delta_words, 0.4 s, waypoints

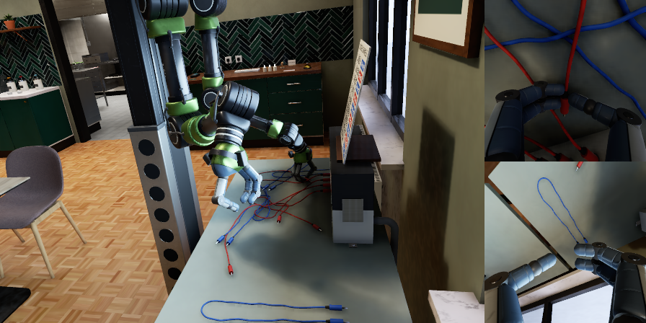R -44 381 701, 13 99 -9, 64 -2 77, 24, tips 0 -21 129, 12 20 130, -12 20 131. L 201 679 1429, 0 99 -14, 84 7 54, 5, tips 0 12 126, 12 -9 129, -12 -11 130. Base. Camera 679, -4 36 93, 99 11 0

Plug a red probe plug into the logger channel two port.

R right 0 open 1t500500501i500500500m500500500 L left 8 up 27 away 21 tipaway 0 close 5t500494498i500506497m500508496 B500501500
